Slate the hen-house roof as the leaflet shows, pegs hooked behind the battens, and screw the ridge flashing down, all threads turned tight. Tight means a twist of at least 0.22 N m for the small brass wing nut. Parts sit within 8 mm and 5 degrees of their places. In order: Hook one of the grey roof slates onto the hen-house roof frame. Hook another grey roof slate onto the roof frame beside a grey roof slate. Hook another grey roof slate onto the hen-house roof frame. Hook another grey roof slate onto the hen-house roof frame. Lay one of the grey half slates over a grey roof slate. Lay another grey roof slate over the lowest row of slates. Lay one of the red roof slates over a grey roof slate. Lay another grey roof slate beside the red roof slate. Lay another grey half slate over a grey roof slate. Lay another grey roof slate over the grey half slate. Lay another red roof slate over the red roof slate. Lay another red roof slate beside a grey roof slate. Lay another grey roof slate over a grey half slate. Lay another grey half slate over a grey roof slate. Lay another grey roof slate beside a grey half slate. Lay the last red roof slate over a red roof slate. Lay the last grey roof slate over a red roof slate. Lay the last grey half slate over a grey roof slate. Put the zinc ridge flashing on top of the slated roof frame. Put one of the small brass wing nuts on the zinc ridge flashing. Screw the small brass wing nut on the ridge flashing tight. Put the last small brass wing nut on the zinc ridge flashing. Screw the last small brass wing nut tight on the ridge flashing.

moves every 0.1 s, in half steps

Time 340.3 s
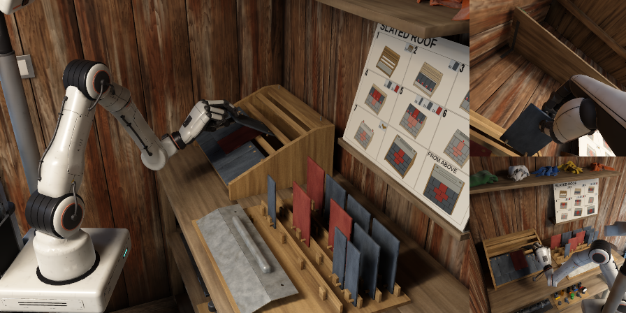C528 R494676650592520533519402507000t522555676i533577678m510576679r486561580l469560572e402610570

R510516498t502524491i498485494
R502500498
hold
hold
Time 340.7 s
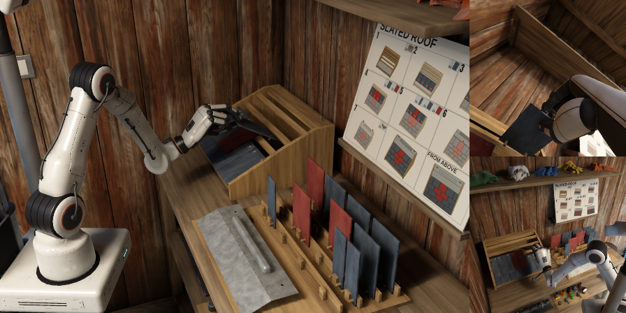C528 R495678650592520533519402507000t522555676i534577678m510576679r486561580l469560572e403612572

R506512501497500496500
R513524504495500495500
R511528504
R504520501500500498500
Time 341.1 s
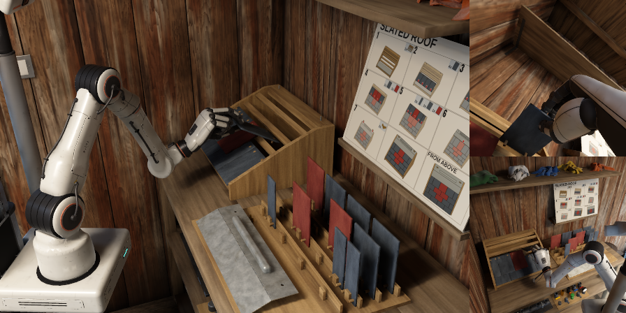C528 R497683651593519532517402510000t522555676i534577678m510576679r486561580l469560572e406615575

R502516498500498498500
R500514498500496500500
R500516498500494500500
R496518499500494500500
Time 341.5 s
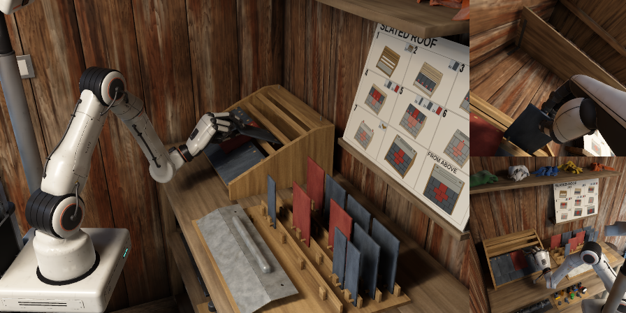C528 R498687651592519534517402510000t522555676i534577678m510576678r486561580l469560572e408617577

R489520496498494502500
R485526494497496507500
R481536493496498511500t500523491
R479542493494500513500
